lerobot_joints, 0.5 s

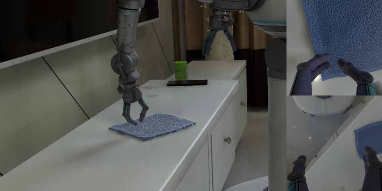R joints 129 -11 49 99 -45 -46 -15, 273 41 627, 0 0 -100, 0 100 0, 83, tips 0 -50 96, 8 49 97, -8 49 97. L joints 106 30 -4 91 13 -17 50, 299 306 458, 1 -15 -99, 4 -99 15, 10, tips 0 11 94, 8 -11 95, -8 -11 95. Torso joints 24. Camera -871 830 826, 88 -41 -23, -44 -90 -6
{"right_j1.pos": 129.0, "right_j2.pos": -10.5, "right_j3.pos": 48.8, "right_j4.pos": 99.2, "right_j5.pos": -44.7, "right_j6.pos": -46.4, "right_j7.pos": -14.6, "right_grip.pos": 100, "right_thumb_x.pos": 0.0, "right_thumb_y.pos": -49.8, "right_thumb_z.pos": 96.1, "right_index_x.pos": 7.6, "right_index_y.pos": 49.0, "right_index_z.pos": 96.9, "right_middle_x.pos": -7.6, "right_middle_y.pos": 49.0, "right_middle_z.pos": 96.9, "left_j1.pos": 105.9, "left_j2.pos": 30.5, "left_j3.pos": -3.9, "left_j4.pos": 90.7, "left_j5.pos": 12.9, "left_j6.pos": -17.2, "left_j7.pos": 49.9, "left_grip.pos": 12, "left_thumb_x.pos": 0.0, "left_thumb_y.pos": 10.5, "left_thumb_z.pos": 94.0, "left_index_x.pos": 7.6, "left_index_y.pos": -10.6, "left_index_z.pos": 95.3, "left_middle_x.pos": -7.6, "left_middle_y.pos": -11.0, "left_middle_z.pos": 95.4, "t1.pos": 23.8}

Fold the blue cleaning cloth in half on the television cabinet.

{"right_j1.pos": 129.0, "right_j2.pos": -10.5, "right_j3.pos": 48.8, "right_j4.pos": 99.2, "right_j5.pos": -44.7, "right_j6.pos": -46.4, "right_j7.pos": -14.6, "right_grip.pos": 100, "right_thumb_x.pos": 0.0, "right_thumb_y.pos": -49.8, "right_thumb_z.pos": 96.1, "right_index_x.pos": 7.6, "right_index_y.pos": 49.0, "right_index_z.pos": 96.9, "right_middle_x.pos": -7.6, "right_middle_y.pos": 49.0, "right_middle_z.pos": 96.9, "left_j1.pos": 103.4, "left_j2.pos": 31.7, "left_j3.pos": -5.8, "left_j4.pos": 83.2, "left_j5.pos": 11.0, "left_j6.pos": -21.9, "left_j7.pos": 47.8, "left_grip.pos": 23, "left_thumb_x.pos": 0.0, "left_thumb_y.pos": 16.1, "left_thumb_z.pos": 95.7, "left_index_x.pos": 7.6, "left_index_y.pos": -14.7, "left_index_z.pos": 96.8, "left_middle_x.pos": -7.6, "left_middle_y.pos": -15.2, "left_middle_z.pos": 96.6, "t1.pos": 23.8}
